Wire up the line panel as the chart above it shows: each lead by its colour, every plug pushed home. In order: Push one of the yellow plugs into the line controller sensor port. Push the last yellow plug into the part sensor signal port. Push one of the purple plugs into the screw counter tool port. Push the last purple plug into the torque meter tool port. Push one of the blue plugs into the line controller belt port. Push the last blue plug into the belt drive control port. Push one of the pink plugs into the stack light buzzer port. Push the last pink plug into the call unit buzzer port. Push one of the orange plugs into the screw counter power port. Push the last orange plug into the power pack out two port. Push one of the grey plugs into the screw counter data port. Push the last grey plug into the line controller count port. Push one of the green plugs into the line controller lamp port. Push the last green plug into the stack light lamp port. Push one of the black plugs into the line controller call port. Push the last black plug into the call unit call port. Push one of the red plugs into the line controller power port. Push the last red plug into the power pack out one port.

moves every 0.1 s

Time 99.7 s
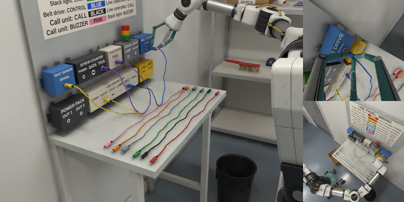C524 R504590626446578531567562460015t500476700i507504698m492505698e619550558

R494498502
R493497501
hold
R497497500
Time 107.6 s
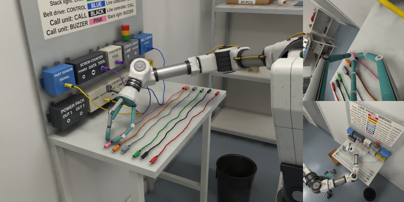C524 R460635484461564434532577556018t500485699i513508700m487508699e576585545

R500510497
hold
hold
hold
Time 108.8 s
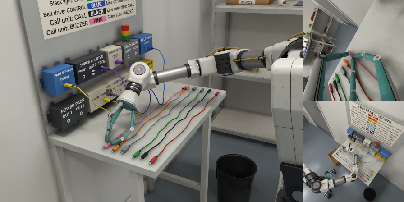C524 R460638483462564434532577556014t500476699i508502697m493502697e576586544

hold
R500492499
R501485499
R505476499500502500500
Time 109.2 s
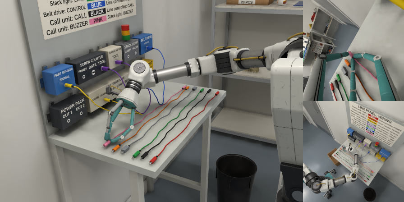C524 R460636483462564434532577556014t500476699i508502697m493502697e576585545

R511470500500504500500
R520463501500507500500
R529458503500509500500
R538455509500513500500e549471521
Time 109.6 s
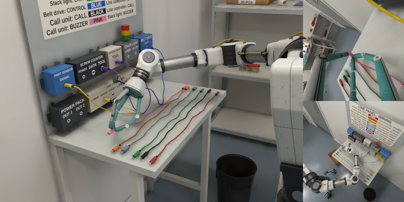C524 R465625484457564437536577553014t500476699i508502697m493502697e583579550

R545456515500516499500
R549458523500519499500
R550462528499520500500
R549467534499521500500
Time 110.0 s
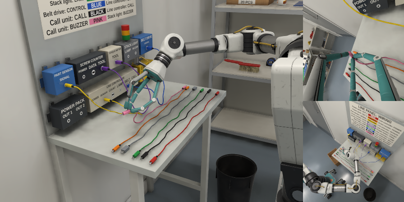C524 R481610494443564449548577543014t500476699i508502697m493502697e604569557

R547471538500521500500
R546475542500521499500
R544478545500521499500
R543481547500522499500
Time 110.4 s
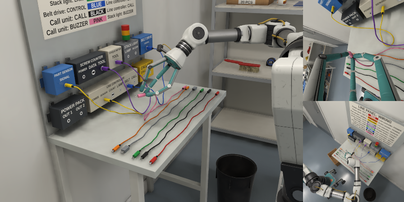C524 R495602511432564464557577530014t500476699i508502697m493502697e628562558

R541483549500522500500
R540485550500522500500
R539486551500522500500
R538487551500521500500
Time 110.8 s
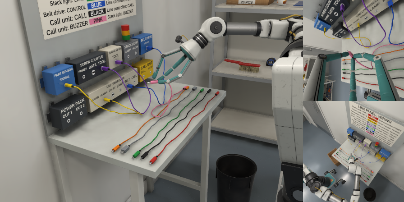C524 R507598530425564483562577514014t500476699i508502697m493502697e647559554

R537488552500521499500
R536488553501522499500
R535488553501522499500
R534487553501522500500
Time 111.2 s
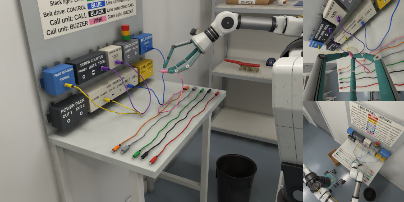C524 R519594550423564502564577498014t500476699i507502697m493502697e661557548

R533487554500522500500
R529486556500522500500
R522486557500522500500
R503487555501521499500
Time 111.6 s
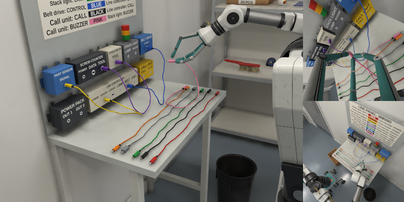C524 R527590571426564521562577482014t500476699i507502697m493502697e668556544

R483490554501519499500
R462494548501515499500
R450498542500512500500e446495527
R447499535501510500500e444492524
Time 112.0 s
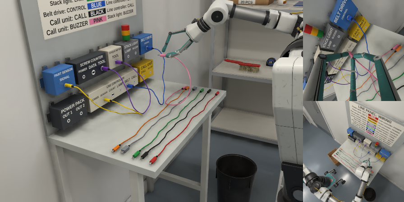C524 R517589586431565532559576472014t500476699i507502697m493502697e654556551

R448499531501508500500
R453500526501506500500
R459501523501504500500
R468501518
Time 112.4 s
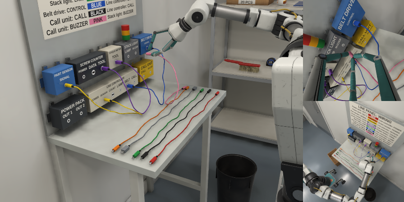C524 R499589597434565537557576468014t500476699i507502697m493502697e636554556

R476501513
R486500507
R493499503
hold
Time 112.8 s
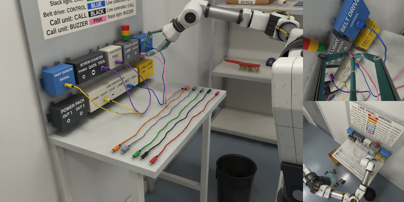C524 R494590600434565538556576468014t500476699i507502697m493502697e630554557

hold
hold
hold
hold
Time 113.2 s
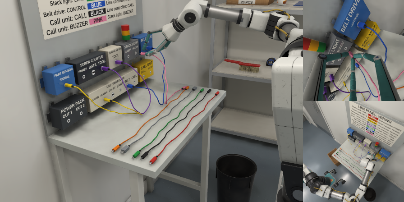C524 R494590600434565538556576468014t500476699i507502697m493502697e629554557

R500498498500501500500
hold
R497499499501501501500
R495500501502501502500
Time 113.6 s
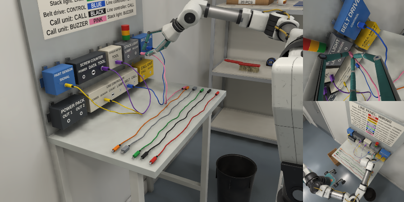C524 R494590600434564539555577468014t500476699i507502697m493502697e629554557

R493501503
R492500503501500502500
R492499503
R493498503
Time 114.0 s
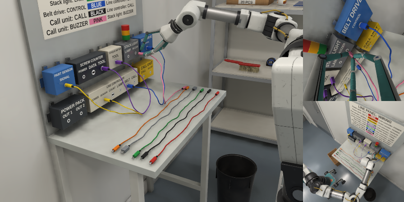C524 R491590602433563540554578468014t500476699i507502697m493502697e627555558

R493498502
R494497502
R495498501
hold
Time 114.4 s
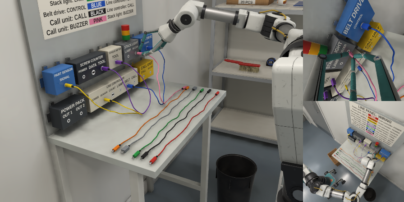C524 R489590603433562539554578468014t500476699i507503697m493503697e625555558

hold
hold
R495496501
R492495503500500499500
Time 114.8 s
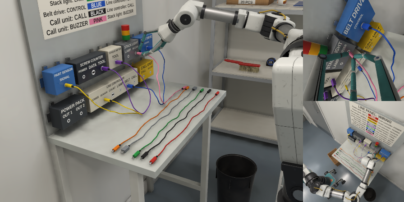C524 R489589603433563540554578468014t500476699i507504697m493504697e625555558

R489494505
R489494504
R489494505i490494496
R489494505i490492496m510493496
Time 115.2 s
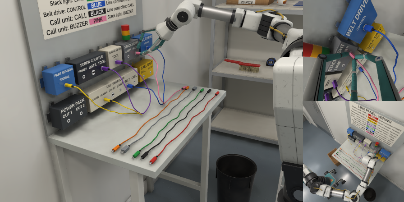C524 R487588604434564539555577468018t500476699i507508697m493508697e621554558

R488495505i490490496m510492496
R489494504
Ri490491496m510492496
Ri493492497
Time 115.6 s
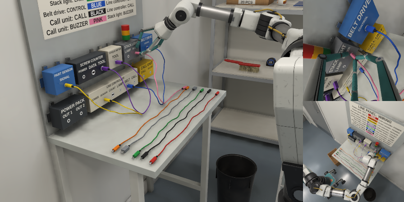C524 R486588605434564539556577468022t500476699i507512697m492511698e619554558

hold
hold
hold
R496500500t500505500i508496503m493496502e503499500
R500503498
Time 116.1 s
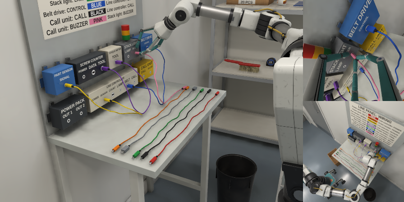C524 R485587605434564539555577468022t500479699i510513698m489510699e619554558

R503505496t500505500i507496502
R508506494t500505500
R511501493t500505499i493495498m507496498
R509498494t500501500i499499500m501500500
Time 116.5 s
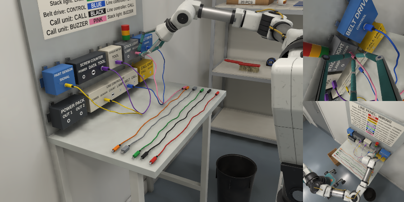C524 R487589604433563539555578468014t500485699i511506699m490506698e622554558

R506493495t500504499i495497499m505497499
R506486494t500500501i502501501m497502501
R512479490i502501501
R518476486
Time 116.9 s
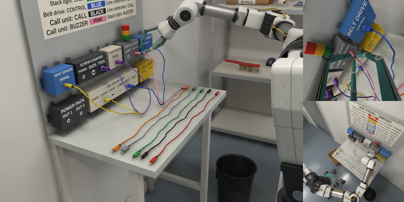C524 R490585602433563540555578468017t500485700i512507699m487507699e625553558

R528475481500502500500t500499500
R536477475499504500500
R544480469499509499500
R548485466499513499500
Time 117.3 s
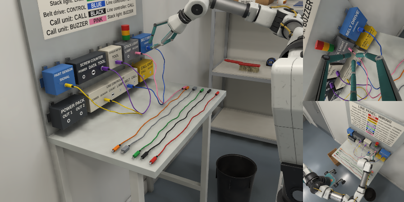C524 R503578595436563543552577464018t500484700i513507700m487508699e635551557

R547492467499517498500
R544497471499521499500
R539503475500523499500e511494496
R535505479500524500500
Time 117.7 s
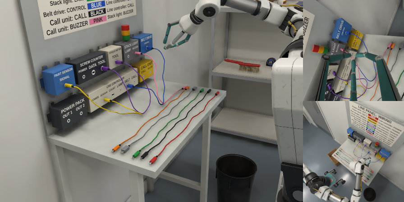C524 R519578588448564557543577453018t500484700i513507700m487508699e643550555

R532507482500524499500
R529509486500524499500
R526511492500524499500
R524512497500524500500
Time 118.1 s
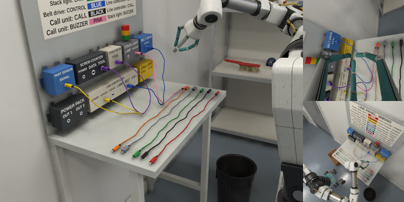C524 R530582585465564569529577443018t500484700i513507700m487508699e641549555

R522514504500525500500
R519516509500525500500
R516518515501525499500
R513520519501524499500
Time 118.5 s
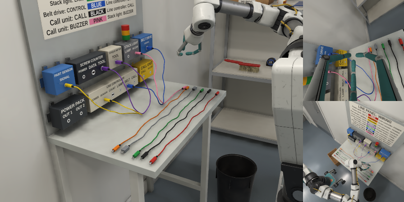C524 R536587589483564575513577438018t500484700i513507700m487508699e634549556

R511522520501524499500
R508525519500524500500
R504527517501524500500e469505505
R501530515501524500500e465505504
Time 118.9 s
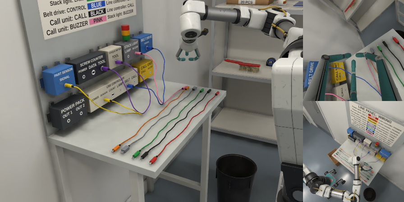C524 R541597597507564577494577437018t500484700i513507700m487508699e624551558

R498532513501524500500e462503503
R496534511500524500500e458499501
R494538510500523500500e454497499
R492540510500523500500e452498497
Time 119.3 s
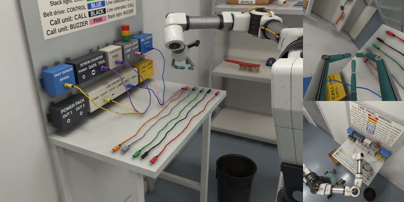C524 R541609601528564572477577441018t500484700i513507700m487508699e610551558

R489544511500521500500e450501495
R487546510500519500500e450507493
R486544508500514501500
R487539504500509501500
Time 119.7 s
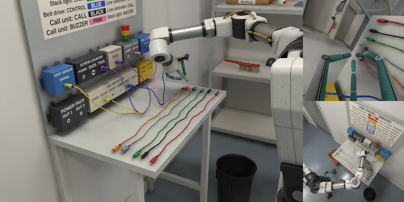C524 R537625604543564564465577447018t500484700i513507700m487508699e593552555

R491532500500505501500
R494525497
R497515497
R499507497
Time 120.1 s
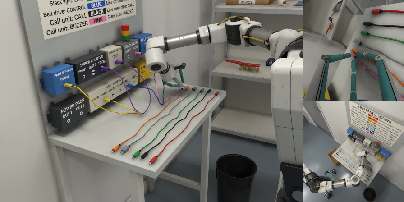C524 R535633603545564563463577448018t500484700i513507700m487508699e588557554

hold
hold
hold
Rt500491500
hold
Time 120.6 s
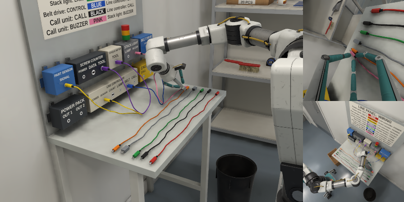C524 R535633603544564563463577448020t500482700i513507700m487508699e588557554

hold
hold
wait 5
R501497502495500504500
R502496506490500508500
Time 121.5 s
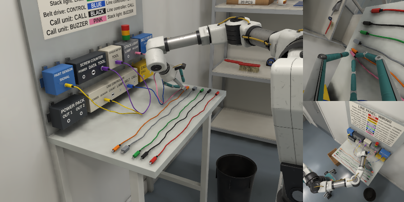C524 R535633603544565562462576447024t500476700i513507700m487508699e588557554

R504495510486500511500
R505496510486500511500
R504501509487499510500
R503506507490499508500
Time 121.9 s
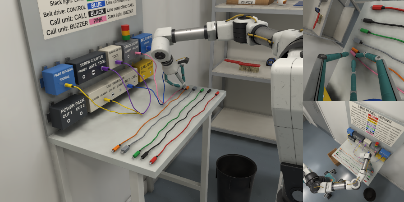C524 R535634606536579550455562436024t500476700i513507700m487508699e596557556

R503509504
R501509501
R503506499
R505503499i501501500
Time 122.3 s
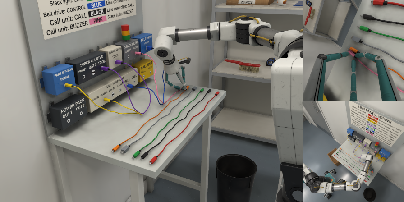C524 R536637607532583546453556432023t500476700i512507699m487508699e599558556

R506503499i503503501
R505504500i505504502
Ri507505503m500502501
Ri509506504m500503502
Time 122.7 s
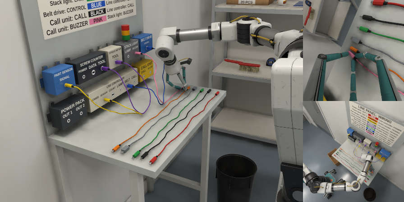C524 R536637607532583546453556432022t500476700i511507699m487506699e600558557

Ri511507504m499505502
Ri513508504m499506502
Ri514509504m498508502
Ri515509504m497509502
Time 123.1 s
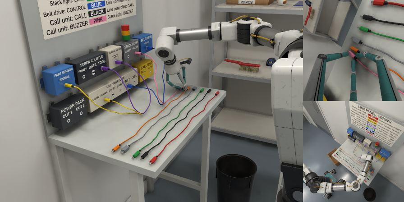C524 R536637607532583546452556432023t500476700i513507699m488507699e600558557

Ri482490493m519492493
hold
Ri484492494m513493495
Ri489501497m509502498
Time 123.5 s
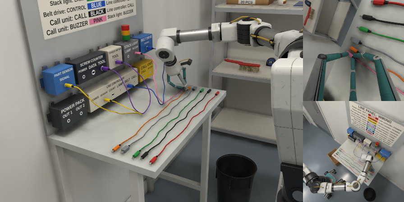C524 R537639607532583546453556432013t500475700i508500697m494501697e600559557

hold
hold
hold
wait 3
R500492498
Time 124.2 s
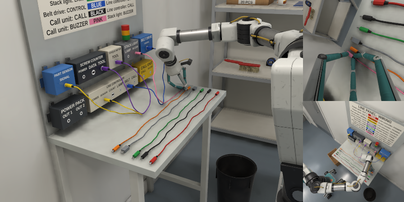C524 R537638607532583546453556432013t500475700i508501697m494502697e600558557

R500485498499500500500
R499475494498498501500
R498468489497495502500
R498464483495489503500
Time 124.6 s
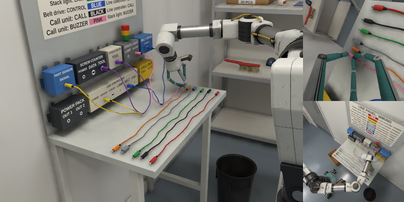C524 R537634606531583545453555431014t500475700i508503698m494504698e602556557

R499463481494484504500
R502469484495479503500
R505476489497477502500e535489500
R507484494499476500500e535492499
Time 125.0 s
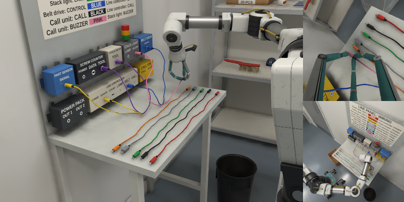C524 R536622601518587546469549419014t500475700i508503698m494504698e612552558

R509488498500475500500e534497499
R510492500501475499500e537500498
R510493503501475500500e538503497
R510493504502475500500
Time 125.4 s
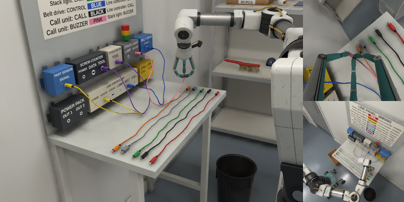C524 R538619602504587549493549413014t500475700i508503698m494504698e624551558

R510494505502475500500
R510496506502475500500
R510497507502475500500
R509498508502475501500
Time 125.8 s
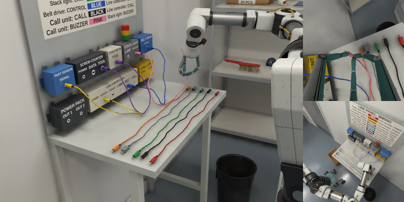C524 R540618604490586550519551416014t500475700i508503698m494504698e637552556

R509498508502475501500
R507498509502475501500
R507497510502475501500
R505497510502475502500
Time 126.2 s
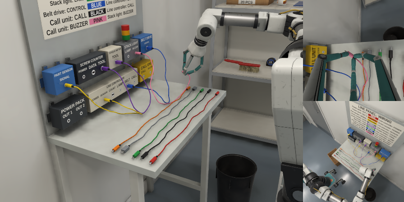C524 R542618607475585547541553426014t500475700i508503698m494504698e647554554

R503497510501475502500
R496498512501475501500
R488500516500476500500
R473505524499477499500
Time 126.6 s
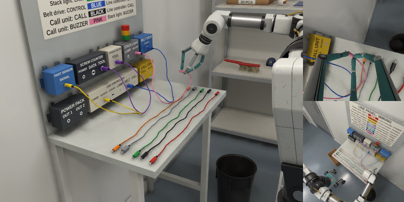C524 R540618611462584538560554441014t500475700i508503698m494504698e651556552

R459509531498480498500e451500517
R450511534497484497500
R448512533498488496500
R453510528498492496500
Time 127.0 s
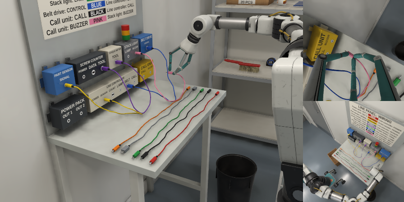C524 R527621620458587527572550452014t500475700i508503698m494504698e633556557

R459507523499495497500
R468504518
R476502514501499500500
R486501508
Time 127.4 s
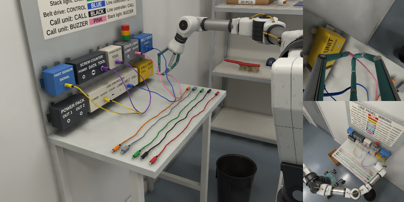C524 R512625628460589523576546455014t500475700i508503698m494504698e615558558

R493499503
hold
hold
hold
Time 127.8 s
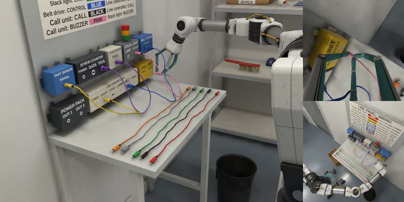C524 R510625629459588523576547456014t500475700i508503698m494504698e612558558

hold
hold
hold
R500497498
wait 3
R497498499502503502500
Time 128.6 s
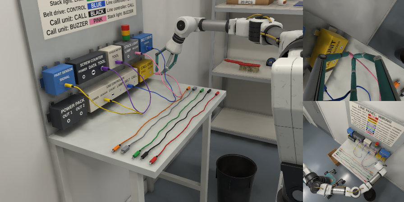C524 R510625629459588524576547456014t500475700i508503698m494504698e612558558

R494498501503505504500
R493498502503505504500
R493498502502504503500
R493499502
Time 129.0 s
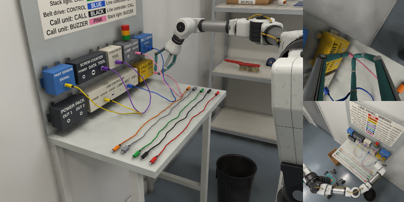C524 R508624630457586528572551453014t500475700i508503698m494504698e613558558

R493498502
R494498502
R494497502
hold
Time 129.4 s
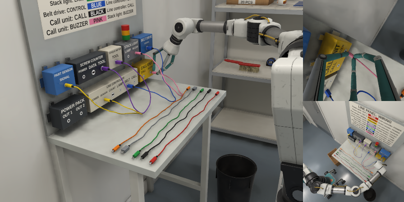C524 R506624632457586528571552453015t500475700i507503698m494505698e610558558

hold
hold
hold
R496497500504500505500
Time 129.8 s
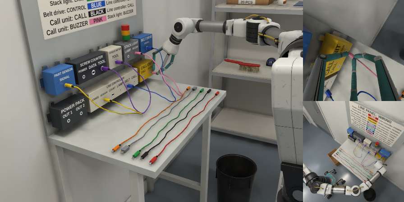C524 R505624632457586529571552453015t500475700i508504698m494506698e609558558

R493497501508500510500
R493497501511501515500
R492496500511500516500
R492495500510500514500
